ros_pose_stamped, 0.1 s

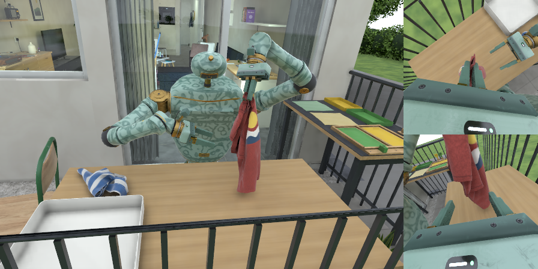R 487 -4 1022, 0 95 -32, 100 0 -1, 80. L 505 119 1205, 50 -24 -83, -65 -74 -18, 7. Base. Camera 1360 -95 1461, -90 6 -43, 4 100 4
right_pose: {position: {x: 0.4875, y: -0.0044, z: 1.0222}, orientation: {x: -0.575, y: -0.573, z: -0.411, w: 0.415}}
right_gripper: {position: 0.0800}
left_pose: {position: {x: 0.5054, y: 0.1192, z: 1.2048}, orientation: {x: 0.886, y: -0.362, z: 0.288, w: 0.015}}
left_gripper: {position: 0.0067}
base: {forward: 0.0000, left: 0.0000, turn_left: 0.000}

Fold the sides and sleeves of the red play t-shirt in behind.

right_pose: {position: {x: 0.4872, y: 0.0076, z: 1.0293}, orientation: {x: -0.574, y: -0.573, z: -0.413, w: 0.415}}
left_pose: {position: {x: 0.5054, y: 0.1191, z: 1.2049}, orientation: {x: 0.886, y: -0.362, z: 0.288, w: 0.016}}
left_gripper: {position: 0.0075}
base: {forward: -0.0001, left: -0.0001, turn_left: 0.000}
